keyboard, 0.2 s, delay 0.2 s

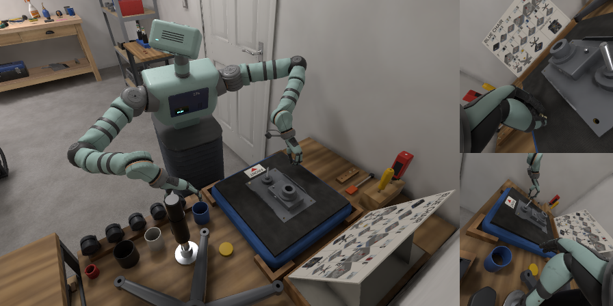R -186 646 543, 0 100 0, 100 0 7, 81, tips 8 -16 101, 20 101 99, 3 104 102. L 254 721 797, 2 100 -3, -61 4 79, 4, tips 13 -32 105, 20 -48 105, 6 -48 106. Base. Camera 839, -2 64 77, 100 3 0

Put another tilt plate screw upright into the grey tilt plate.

L> a22 f6 e1 x4
